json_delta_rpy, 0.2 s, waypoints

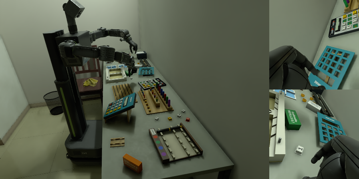R 462 51 76, -19 7 -98, 41 91 -1, 17, tips 12 19 104, 12 60 106, 6 36 62, -9 34 55, -18 33 50. L 478 311 204, 0 -1 -100, -89 45 -1, 13, tips 12 -21 104, 13 -57 106, 6 -36 62, -8 -34 55, -18 -32 50. Base. Camera 624 -1341 640, -9 89 -45, 100 7 -7

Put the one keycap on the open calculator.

{"right": {"position": {"x": -0.7, "y": 55.6, "z": -22.6}, "rotation": {"roll": 1.4, "pitch": 1.5, "yaw": 6.5}, "thumb": {"thumb_x": 0.2, "thumb_y": -0.1, "thumb_z": 0.0}, "index": {"index_x": -0.1, "index_y": 0.1, "index_z": 0.0}, "middle": {"middle_x": -0.1, "middle_y": 0.0, "middle_z": 0.1}, "ring": {"ring_x": 0.0, "ring_y": 0.1, "ring_z": -0.3}, "little": {"little_x": 0.4, "little_y": 0.5, "little_z": -0.3}}, "left": {"position": {"x": -5.2, "y": 11.2, "z": 6.0}, "rotation": {"roll": -0.1, "pitch": 0.1, "yaw": 2.0}, "thumb": {"thumb_x": 0.0, "thumb_y": -0.1, "thumb_z": 0.0}, "index": {"index_x": -0.8, "index_y": -0.6, "index_z": 0.5}, "middle": {"middle_x": 0.0, "middle_y": -0.3, "middle_z": -0.5}, "ring": {"ring_x": 0.0, "ring_y": 0.0, "ring_z": -0.8}, "little": {"little_x": 0.2, "little_y": 0.0, "little_z": 0.1}}, "base": {"forward": 0.1, "left": -0.1, "turn_left": 0.0}}
